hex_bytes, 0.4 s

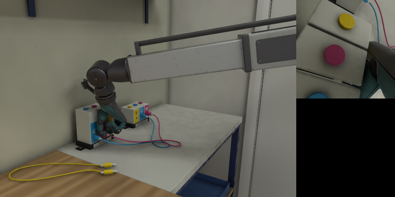R -145 346 834, -33 93 -18, 68 37 64, 0, tips 14 38 104, 19 57 103, 7 33 70, -8 28 64, -17 31 56. Base. Camera 378, 0 24 97, 100 0 0

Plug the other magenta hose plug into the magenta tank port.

8147F77FE80181F807FF9800800800800800800800800800800800800800800800800800800
